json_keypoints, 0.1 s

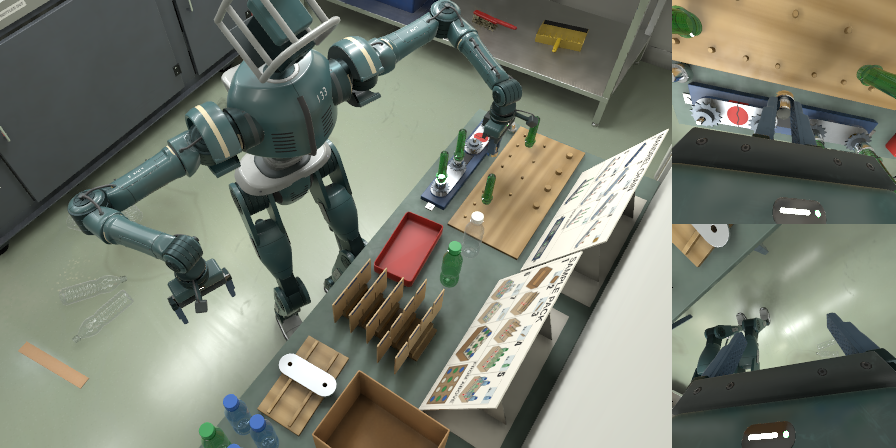R 356 -419 199, 0 0 -100, 0 -100 0, 110. L 308 517 92, -1 0 -100, 34 -94 0, 19. Base. Camera 1091 -471 1350, -52 29 -80, 55 83 -6
{"right": {"points": [356.2, -419.4, 318.6, 356.3, -354.3, 198.6, 356.2, -484.3, 198.5]}, "left": {"points": [309.9, 517.4, 211.9, 315.3, 498.6, 91.9, 301.7, 535.5, 92.0]}, "base": [0.0, 0.0, 0.000]}

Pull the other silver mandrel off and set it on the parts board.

{"right": {"points": [356.1, -419.5, 318.6, 356.1, -354.4, 198.6, 356.0, -484.4, 198.5]}, "left": {"points": [334.4, 517.6, 181.9, 338.6, 503.8, 61.9, 328.5, 531.4, 62.0]}, "base": [-0.2, -0.1, 0.000]}
